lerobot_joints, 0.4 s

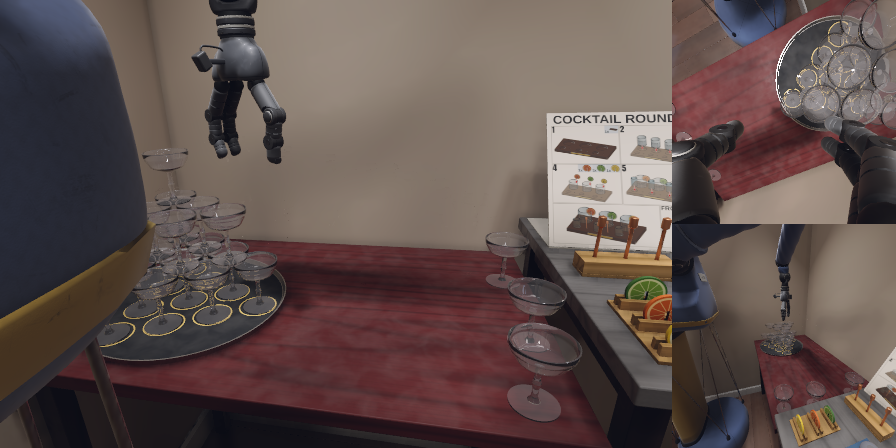R joints 111 22 -113 118 -68 10 122, 641 -18 342, 1 0 -100, 47 88 1, 104, tips 0 -64 177, 15 62 178, -15 62 178. Torso joints 805. Camera -13 -315 446, 92 20 -34, 21 -98 -3
{"j1.pos": 111.0, "j2.pos": 22.2, "j3.pos": -112.7, "j4.pos": 117.5, "j5.pos": -68.5, "j6.pos": 9.9, "j7.pos": 121.6, "grip.pos": 68, "thumb_x.pos": 0.0, "thumb_y.pos": -64.1, "thumb_z.pos": 176.6, "index_x.pos": 15.2, "index_y.pos": 62.0, "index_z.pos": 178.2, "middle_x.pos": -15.2, "middle_y.pos": 62.1, "middle_z.pos": 178.1, "t1.pos": 805.3}

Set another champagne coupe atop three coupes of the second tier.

{"j1.pos": 110.4, "j2.pos": 31.4, "j3.pos": -116.1, "j4.pos": 124.4, "j5.pos": -68.3, "j6.pos": 5.5, "j7.pos": 121.8, "grip.pos": 68, "thumb_x.pos": 0.0, "thumb_y.pos": -64.4, "thumb_z.pos": 176.5, "index_x.pos": 15.2, "index_y.pos": 62.3, "index_z.pos": 178.2, "middle_x.pos": -15.2, "middle_y.pos": 62.5, "middle_z.pos": 178.0, "t1.pos": 804.4}
